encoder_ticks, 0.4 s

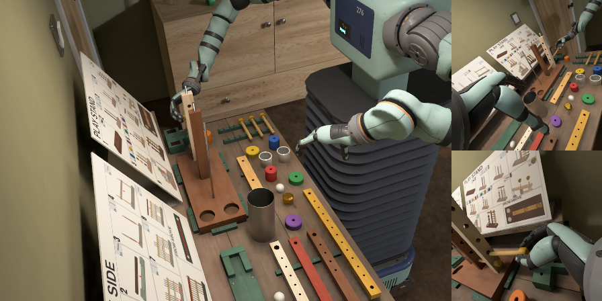R joints 61 57 -96 76 44 33 94, 549 -176 106, 1 93 -37, 100 -1 0, 13, tips 14 25 104, 18 51 105, 3 51 105. L joints -20 71 28 133 113 -67 21, 327 313 262, 2 -31 -95, -88 45 -16, 81, tips 13 10 103, 18 -89 104, 3 -90 105. Torso joints 307. Base. Camera 691 941 882, -18 -75 -64, -95 30 -9
2742,2701,956,2916,2549,2428,3114,13,14,25,104,18,51,105,3,51,105,1823,2856,2367,3567,3332,1282,2290,81,13,10,103,18,-89,104,3,-90,105,307,0,0,2048

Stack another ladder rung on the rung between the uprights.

2735,2695,960,2909,2546,2445,3111,0,15,34,102,18,45,103,4,47,103,1823,2856,2367,3567,3332,1282,2290,81,13,10,103,18,-89,104,3,-90,105,307,0,0,2048
